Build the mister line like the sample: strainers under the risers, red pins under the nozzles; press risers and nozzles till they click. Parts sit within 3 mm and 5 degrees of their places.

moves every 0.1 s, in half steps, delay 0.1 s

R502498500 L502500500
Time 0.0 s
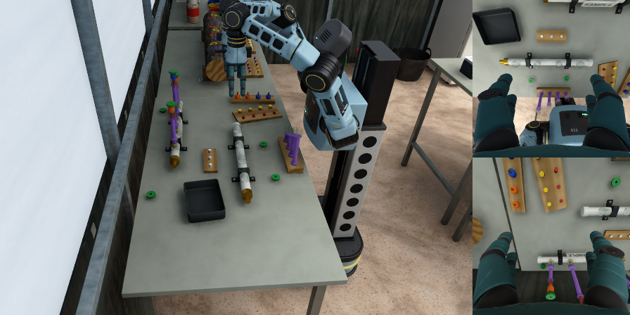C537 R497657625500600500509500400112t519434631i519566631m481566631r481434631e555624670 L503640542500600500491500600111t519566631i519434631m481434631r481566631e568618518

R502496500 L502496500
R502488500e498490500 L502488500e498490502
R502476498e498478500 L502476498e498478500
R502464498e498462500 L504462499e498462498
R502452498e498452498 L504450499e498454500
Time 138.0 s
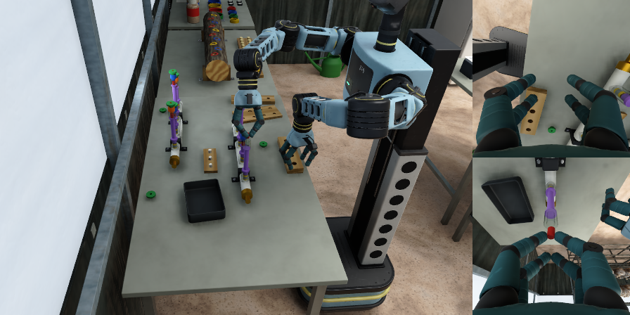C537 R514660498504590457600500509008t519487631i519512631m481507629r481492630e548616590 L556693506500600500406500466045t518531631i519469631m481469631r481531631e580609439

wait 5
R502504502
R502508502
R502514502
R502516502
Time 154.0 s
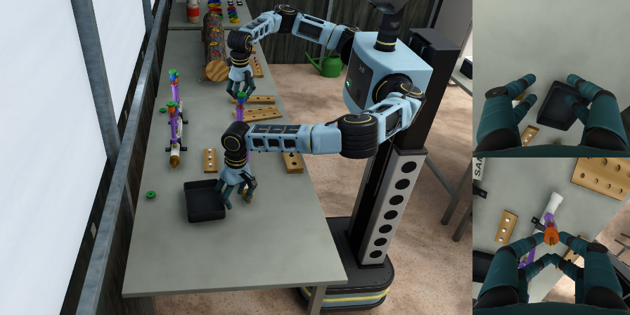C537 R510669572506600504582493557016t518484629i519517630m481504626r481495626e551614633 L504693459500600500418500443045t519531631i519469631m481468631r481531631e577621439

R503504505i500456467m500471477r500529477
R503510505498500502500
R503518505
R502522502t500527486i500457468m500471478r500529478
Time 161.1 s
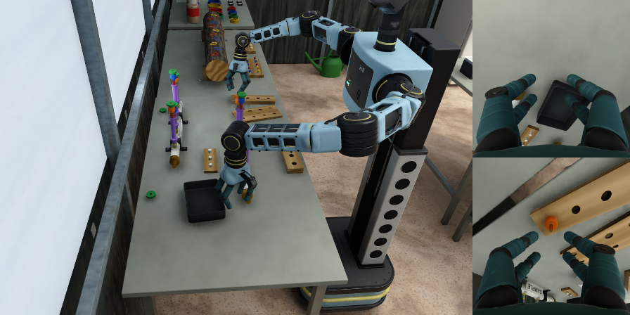C537 R505703657490597478591500458037t519474631i519526631m481527631r481474631e585630669 L504693460500600500418500443045t519531631i519469631m481468631r481531631e576621439

hold
R502512498
R502526498
R502538498
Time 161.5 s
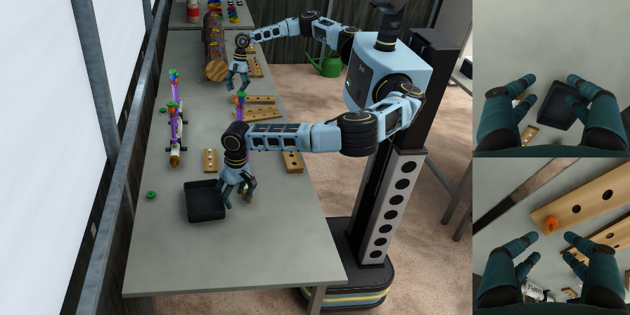C537 R505704656490597478591500458037t519474631i519526631m481527631r481474631e585630669 L504693460500600500418500443045t519531631i519469631m481468631r481531631e576621439

R500540500
R502534500
R502526500t500506500i500495500m500494500r500506500
R504518499t500512500i500488500m500488500r500512500
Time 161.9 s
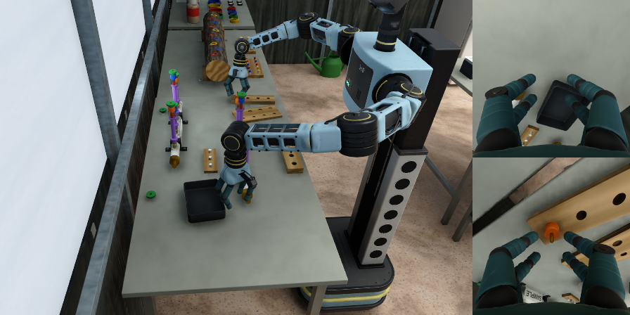C537 R505711656490597478591499458036t519474631i519526631m481526631r481474631e583632668 L504693460500600500418500443045t519531631i519469631m481468631r481531631e576621439

R502510498
Rt500510497i500484495m500484495r500516495
Rt500521490i500468483m500469483r500531483
Rt500526485i500460474m500465476r500535475
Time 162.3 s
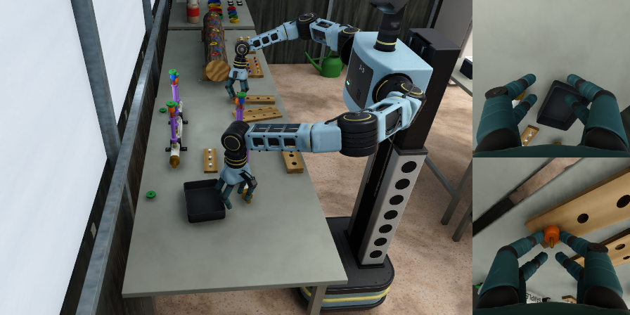C537 R505713656490597478591500458019t519483631i519518631m481511629r481490629e583633668 L504693460500600500418500443045t519531631i519469631m481468631r481531631e576621439

Rt500524487i500464478m500476484r500524483
Rt500524488i500463478
Rr500523485
Ri500462477r500524484
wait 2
R502494498
R502486498
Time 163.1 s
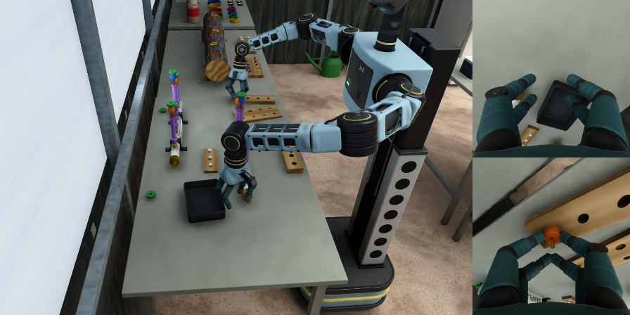C537 R505713656490597478591500458017t519485630i519518631m481505626r481495626e583633668 L504693460500600500418500443045t519531631i519469631m481468631r481531631e576621439

R502478500i500463478m500477485r500523485
R502472498
R506470489
R513468474
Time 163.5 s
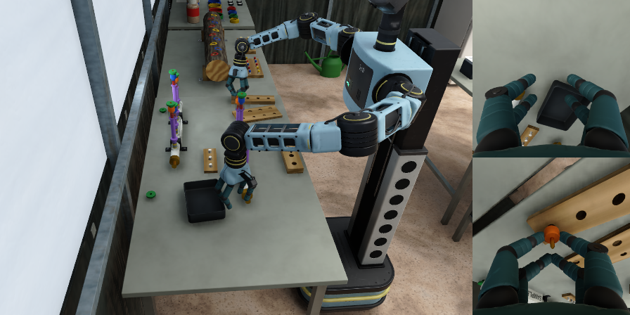C537 R505709656490597478591500458017t519485630i519518631m481505626r481495627e584632669 L504693460500600500418500443045t519531631i519469631m481468631r481531631e576621439

R521458451
R529444428t500523489
R537432409498500498500
R541426396
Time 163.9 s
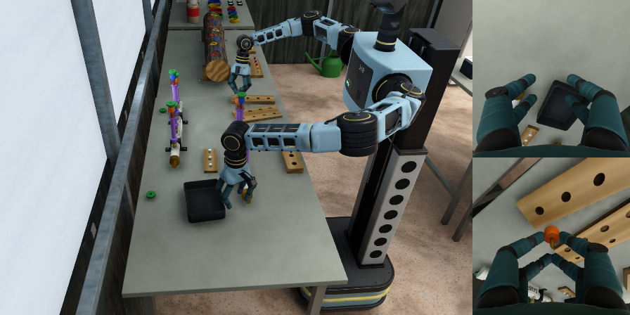C537 R508702648490597478591500458017t519485630i519518631m481505626r481495627e587630670 L504693460500600500418500443045t519531631i519469631m481468631r481531631e576621439

R541424387
R539424383
R538426381498500498500m500478486r500522485e487482496 Le500502502
R538428379e477478490
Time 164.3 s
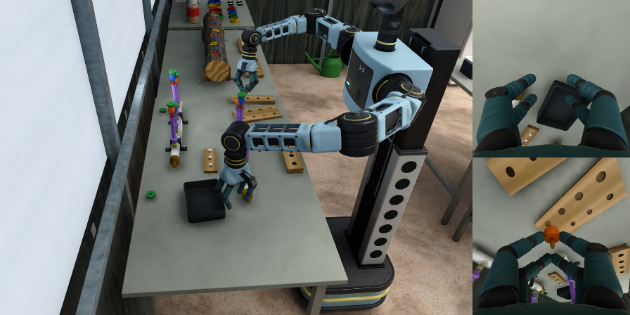C537 R515690629490597478591500457017t519485630i519518631m481505626r481495627e591628672 L504693460500600500418500443045t519531631i519469631m481468631r481531631e576621439

R536428378
R533430376
R531432375
R527434373496498497500
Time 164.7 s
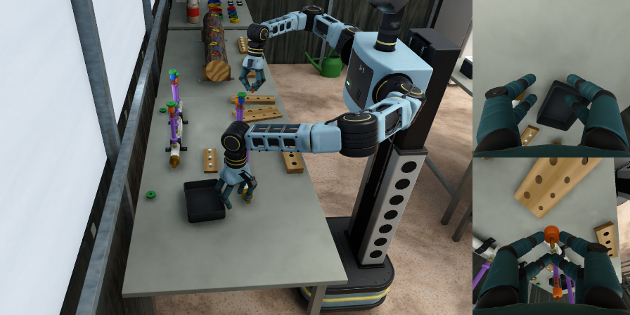C537 R520678609491597478590499457017t519485630i519518631m481505626r481495627e586625670 L504693460500600500418500443045t519531631i519469631m481468631r481531631e576621439

R525436372t500522490i500464479r500522486
R521436372
R517438369498500498500e420456435
R516442369
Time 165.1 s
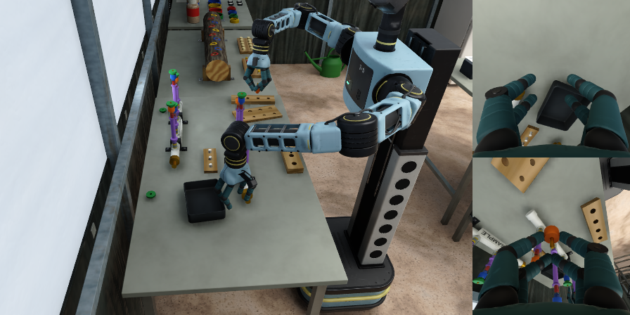C537 R524667587492597477591498458017t519484630i519517631m481505626r481495627e575620663 L504693460500600500418500443045t519531631i519469631m481468631r481531631e576621439

R512446368498500498500m500478487
R508448367i500465479m500479487r500521486
R502452364
R498454364496500499500
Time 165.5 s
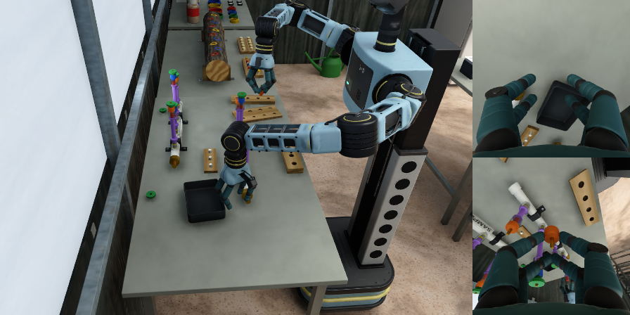C537 R526657562493597477591496458017t519484630i519517631m481505627r481495627e559611645 L504693459500600500418500443045t519531631i519469631m481468631r481531631e576621439

R492460362t499521491i500466480r500520487
R488464364
R482470363498500500500
R476476364498500500500t500521491i500466481m500480488
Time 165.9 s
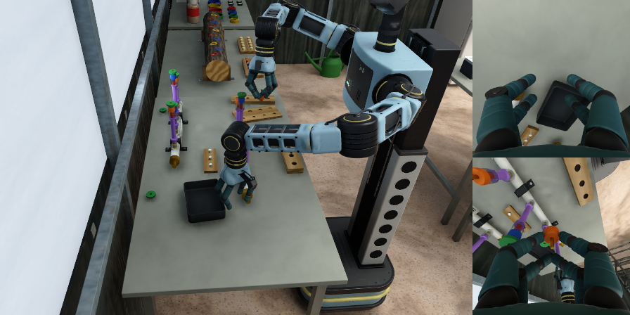C537 R524651542494597477590495458017t518484630i519517631m481505627r481495627e552607630 L504693459500600500418500443045t519531631i519469631m481468631r481531631e576621439

R470484362
R466492364496500499500
R463504369t501520491i500467481m500481488r500519488
R463514379
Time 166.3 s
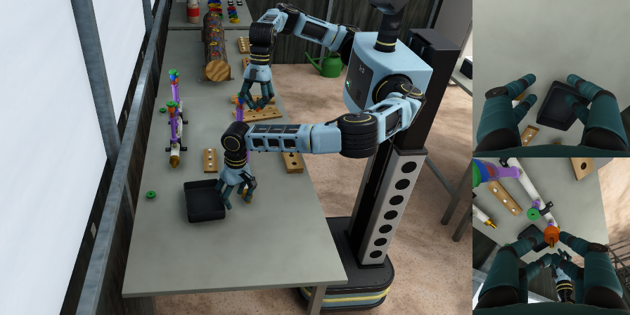C537 R519649518496597477590494458017t518484630i519517631m481506627r481495627e548606605 L504693459500600500418500443045t519531631i519469631m481468631r481531631e577621439

R465528400i500467482m500481489
R469538421t500520491
R477546447
R483546469498500502500
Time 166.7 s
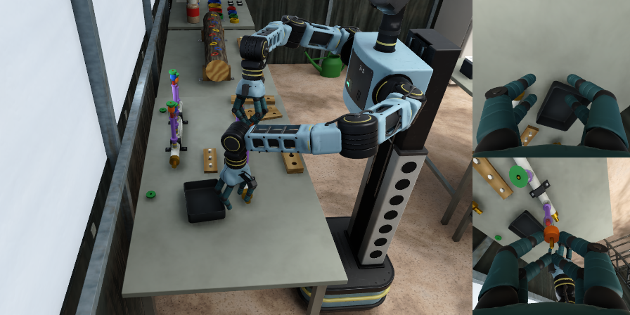C537 R513655500496597476590493458017t519484630i519517631m481506627r481495627e553611580 L504693459500600500418500443045t519531631i519469631m481468631r481531631e576621439

R490538486
R494526497
R500514502
hold
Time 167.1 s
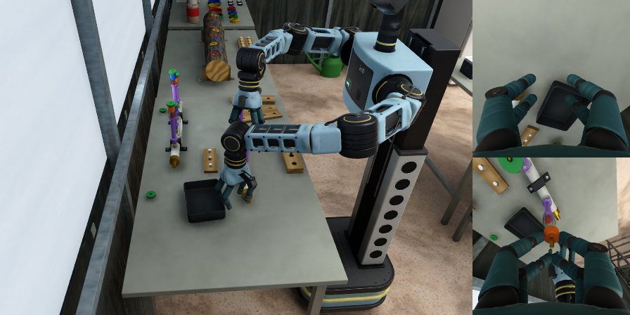C537 R511660497496597476590493458017t519484630i519517631m481506627r481495627e553614577 L504693459500600500418500443045t519531631i519469631m481468631r481531631e576621439

hold
R502500502
hold
hold
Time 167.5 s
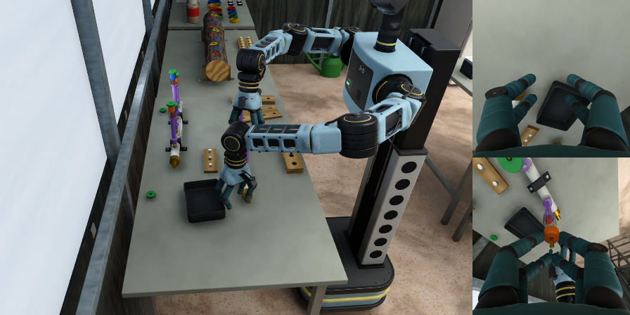C537 R511660497496597475590493458017t519484630i519517631m481506627r481495627e553614577 L504693459500600500418500443045t519531631i519469631m481468631r481531631e576621439

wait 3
R503498507
R504500509
hold
hold
